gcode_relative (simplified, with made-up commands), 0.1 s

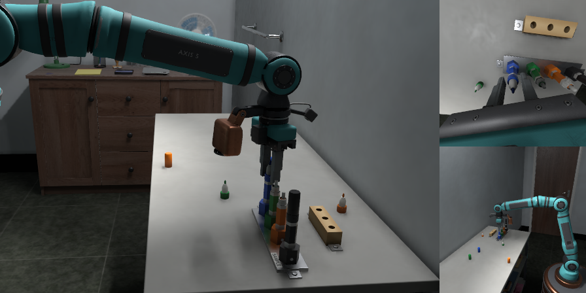R 778 -59 106, 0 -1 -100, 15 -99 1, 32. Camera 379 -904 478, 30 90 -32, 95 -30 3

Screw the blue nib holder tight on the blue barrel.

G91 G1 X0.0 Y-0.6 Z1.1 A0.0 B0.0 C5.0 S31.7
